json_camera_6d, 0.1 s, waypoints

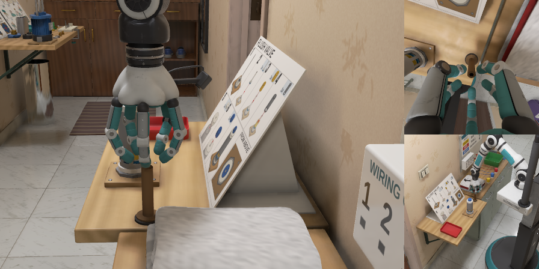R -92 30 796, -2 95 33, -57 26 -78, 43, tips 0 -29 147, 28 -9 146, 18 24 146, -17 24 147, -29 -9 146. Camera 1157, 2 -94 -33
{"arm": {"position": [-0.092, 0.030, 0.796], "rotation": [0.819, 0.201, -0.537, -0.573, 0.258, -0.778], "gripper": 0.043, "thumb": [0.000, -0.029, 0.147], "index": [0.028, -0.009, 0.146], "middle": [0.018, 0.024, 0.146], "ring": [-0.017, 0.024, 0.147], "little": [-0.029, -0.009, 0.146]}}

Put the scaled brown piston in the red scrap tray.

{"arm": {"position": [-0.093, 0.043, 0.800], "rotation": [0.814, 0.202, -0.545, -0.581, 0.259, -0.772], "gripper": 0.033, "thumb": [0.000, -0.024, 0.147], "index": [0.024, -0.007, 0.146], "middle": [0.015, 0.021, 0.146], "ring": [-0.014, 0.020, 0.147], "little": [-0.025, -0.008, 0.146]}}
